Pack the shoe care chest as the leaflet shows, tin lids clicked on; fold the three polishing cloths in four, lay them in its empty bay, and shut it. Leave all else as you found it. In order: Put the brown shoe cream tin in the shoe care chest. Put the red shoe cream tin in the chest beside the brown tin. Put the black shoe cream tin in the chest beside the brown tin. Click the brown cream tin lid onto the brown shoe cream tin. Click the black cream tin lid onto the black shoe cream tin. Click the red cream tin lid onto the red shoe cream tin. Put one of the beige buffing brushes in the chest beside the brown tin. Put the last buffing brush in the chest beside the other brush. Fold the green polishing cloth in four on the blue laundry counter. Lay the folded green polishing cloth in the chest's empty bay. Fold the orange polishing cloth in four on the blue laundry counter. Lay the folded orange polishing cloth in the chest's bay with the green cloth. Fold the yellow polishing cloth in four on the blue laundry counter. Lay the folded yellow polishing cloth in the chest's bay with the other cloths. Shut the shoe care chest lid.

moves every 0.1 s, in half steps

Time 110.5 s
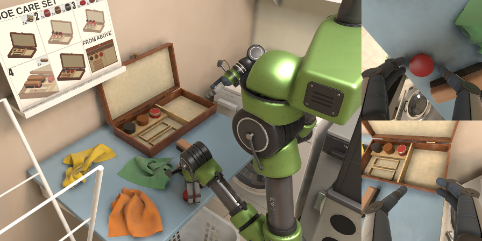C537 R532700571437574524542506591059t500461646i512537647m488538646e606707509 L506732456500600500479501598065t500542645i512460647m488460647e565707381

L501510498
L501508498
L501508498
L501506498
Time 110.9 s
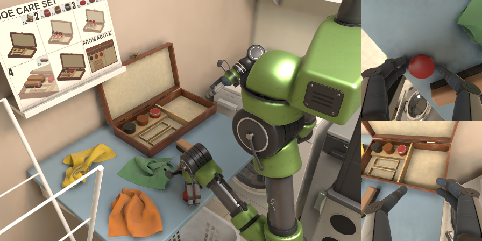C537 R532699571437574524542506591059t500461646i512537647m488538646e606707509 L506733456500600500479501598065t500542645i512460647m488460647e565707380

L501500498
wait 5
Lt500496500i500503500m500503500
Lt500495500i500505500m500505500
Lt500495500
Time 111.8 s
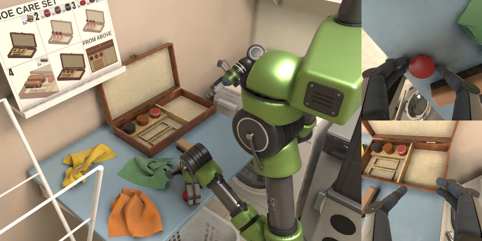C537 R532700571437574524542506591059t500461646i512537647m488538646e606707509 L506733456501600499479501598061t500539645i512461647m488461647e565707380

L500500500t500495500i500505500m500505500
Lt500495500i500505500m500505500
Lt500495500i500505500m500505500
Lt500495500i500505500m500505500
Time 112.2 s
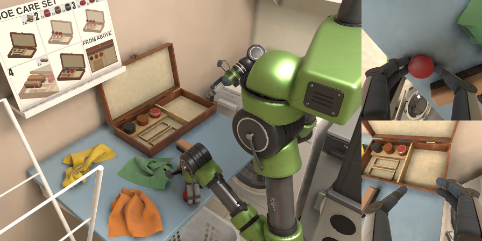C537 R532700571437574524542506591059t500461646i512537647m488538646e606707509 L506733456501600500479501598052t500535645i512466647m488466647e565707380

Lt500500501i500501500m500505500
Lt500497499i500503499m500503499
L501500498t500487497i500510498m500509498
Lt500478493i500516496m500515496
Lt500475492i500518495m500518495
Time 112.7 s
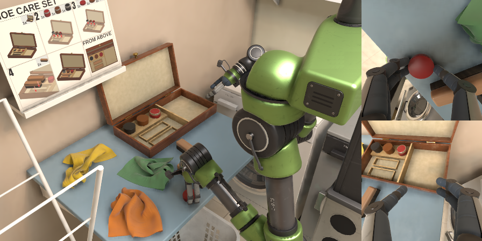C537 R532700571437574524542506591059t500461646i512537647m488538646e606707509 L506733456501600500479501598046t500531645i512468646m488469646e565707380

Li500520495m500519495
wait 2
L500492498
L500484500
L500470500
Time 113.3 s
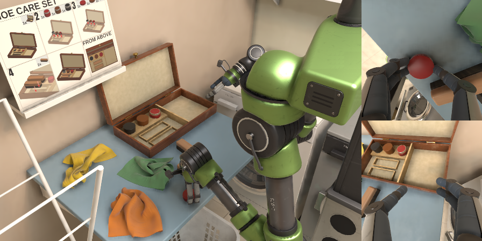C537 R532700571437574524542506591059t500461646i512537647m488538646e606707509 L506732456501600500479501598046t500531644i512468646m488469646e565707381

L499456502
L494444508
L488438519
L479438540
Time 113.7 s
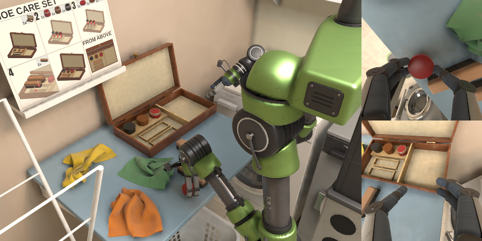C537 R532699571437574524542506591059t500461646i512537647m488538646e606707509 L505724457500600500479500598046t500531644i512468646m488469646e561709385

L470440563
L461446585
L457454603
L457466613
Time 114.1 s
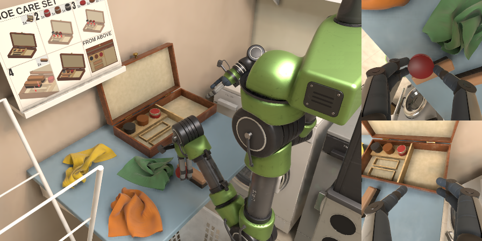C537 R532700571437574524542506591059t500461646i512537647m488538646e606707509 L499715470501600499479501598046t500531644i512468646m488469646e546711400

L463476620
L468488623502502501500
L472496626
L473502628502502501500
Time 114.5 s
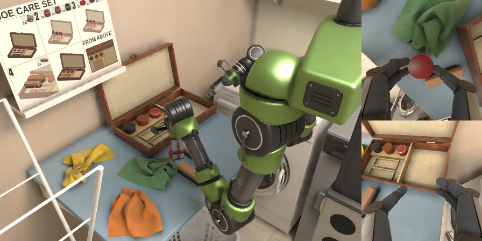C537 R532700571437574524542506591059t500461646i512537647m488538646e606707509 L492713490500600499480501598046t500531644i512468646m488469646e535709417

L475504629502502500500
L473506630502504500500
L475506629
L475506629
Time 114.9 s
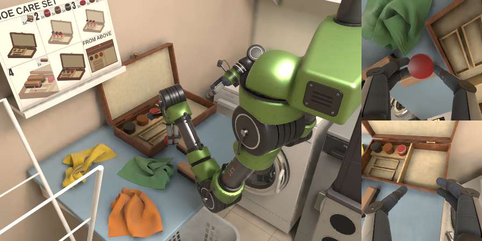C537 R532700571437574524542506591059t500461646i512537647m488538646e606707509 L488714513501600499482501598046t500531644i512468646m488469646e527704432

L475504629502502501500
L475504627
L473504628502502501500
L472506626502502501500
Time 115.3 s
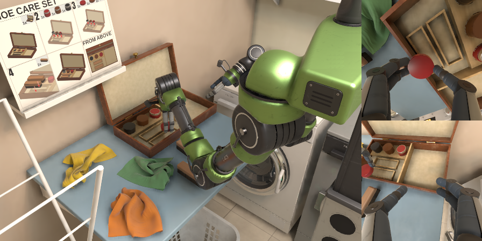C537 R532700571437574524542506591059t500461646i512537647m488538646e606707509 L484715535501600499483501598045t500531644i512468646m488469646e522695448

L471506620
L469508610502502501500
L466510599
L463512587
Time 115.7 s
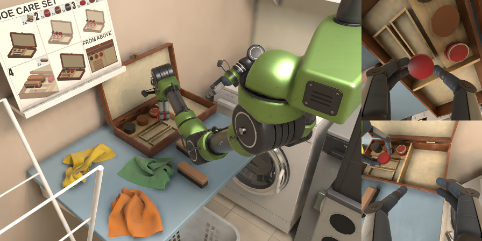C537 R532700571437574524542506591059t500461646i512537647m488538646e606707509 L478716554500600499484501599045t500531644i512468646m488469646e517682462

L461512577
L461514571
L461514563
L468516549
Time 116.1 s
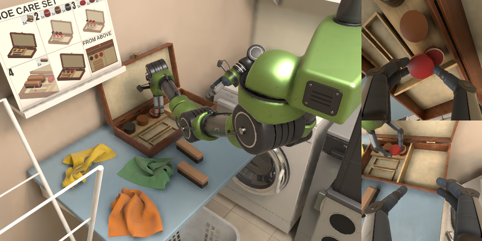C537 R532700571437574524542506591059t500461646i512537647m488538646e606707509 L472718567500600499484501599045t500531644i512468646m488469646e512668472

L475514535
L484512518
L491508506
hold
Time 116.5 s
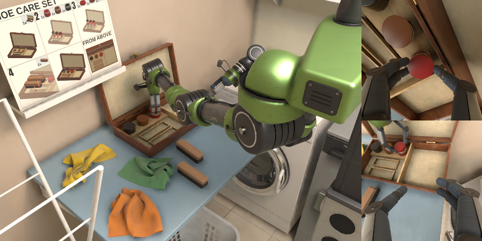C537 R532700571437574523542506591059t500461646i512537647m488538646e606707509 L469721573500600500484500599045t500531644i512468646m488469646e509657477

hold
L501500496
hold
hold
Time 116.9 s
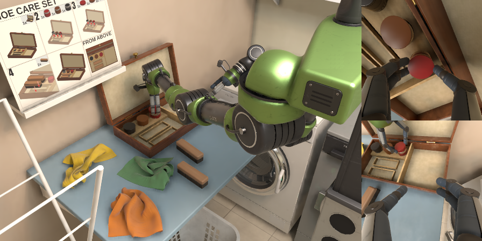C537 R532700571437574523542506591059t500461646i512537647m488538646e606707509 L469721573500600500484500599045t500531644i512468646m488469646e509657477

hold
hold
hold
L500496492
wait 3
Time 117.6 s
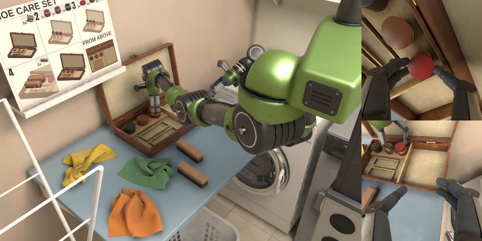C537 R532700571437574523542506591059t500461646i512537647m488538646e606707509 L468721572500600500484500599045t500531644i512468646m488469646e509658477

hold
Lt500470489i500527492m500525492
L501498496t500468488i500528491m500526492
L501500496
L501504496m500526492
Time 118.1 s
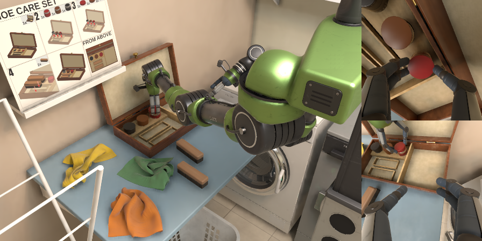C537 R532700571437574523542506591059t500461646i512537647m488538646e606707509 L468721572500600500484500599045t500531644i512468646m488469646e509658477

L501506496
L501506496500502498500
L501506496
L501508494
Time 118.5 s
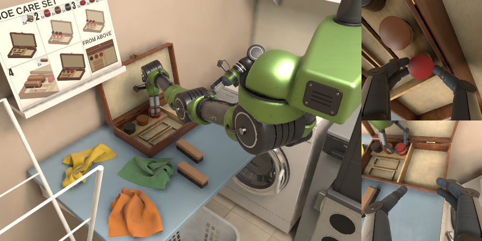C537 R532699571437574524542506591059t500461646i512537647m488538646e606707509 L468722573501600500485500599045t500530644i512468646m488469646e508656477

L503510493
L503510493
L503512493
L501496496
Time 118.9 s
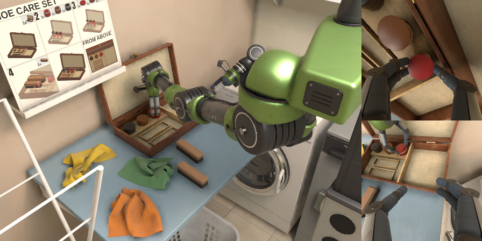C537 R532700571437574524542506591059t500461646i512537647m488538646e606707509 L468723573501600500485500599045t500530644i512468646m488469646e508655478

hold
hold
hold
hold
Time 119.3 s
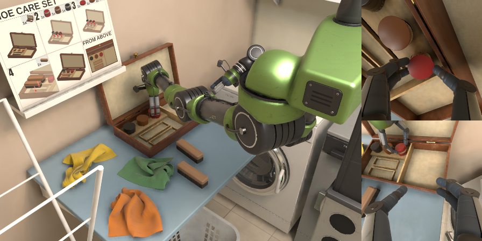C537 R532700571437574523542506591059t500461646i512537647m488538646e606707509 L468723573501600500485500599045t500530644i512468646m488469646e508655478

hold
L503502493
L503508493
L503514493
